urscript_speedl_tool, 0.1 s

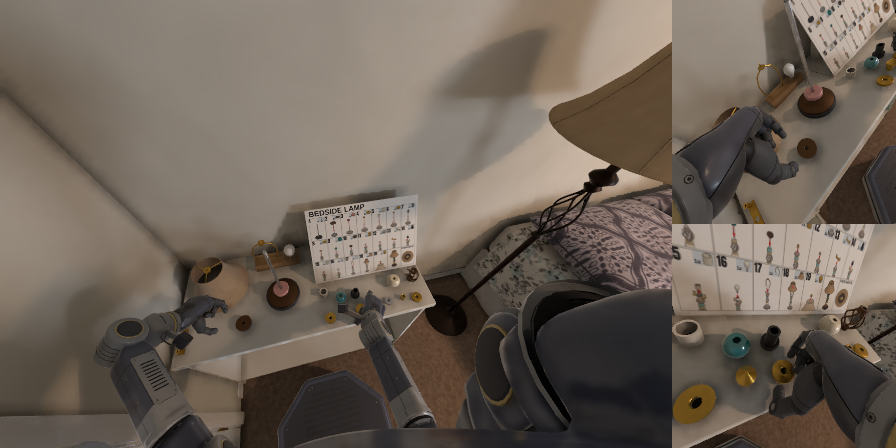R 90 828 281, -25 96 12, 45 0 89, 30, tips 16 16 107, 16 78 108, 6 44 74, -10 40 66, -21 39 60. L -344 689 204, 20 98 -4, -20 0 -98, 26, tips 15 -18 124, 15 -76 126, 6 -44 74, -10 -40 66, -21 -39 60. Base. Camera 831, 0 77 64, 100 0 0

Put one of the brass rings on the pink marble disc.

speedl(in_tool([-0.003, 0.001, 0.020, 0.00, 0.00, 0.00]), a=5) # right
rq_move(173) # right
set_thumb([0.000, 0.000, 0.000]) # right
set_index([0.000, 0.000, 0.000]) # right
set_middle([0.000, 0.000, 0.000]) # right
set_ring([0.000, 0.000, 0.000]) # right
set_little([0.000, 0.000, 0.000]) # right
speedl(in_tool([0.000, 0.000, 0.000, 0.00, 0.00, 0.00]), a=5) # left
rq_move(185) # left
set_thumb([0.000, 0.000, 0.000]) # left
set_index([0.000, 0.000, 0.000]) # left
set_middle([0.000, 0.000, 0.000]) # left
set_ring([0.000, 0.000, 0.000]) # left
set_little([0.000, 0.000, 0.000]) # left
set_base([0.000, 0.000, 0.00])
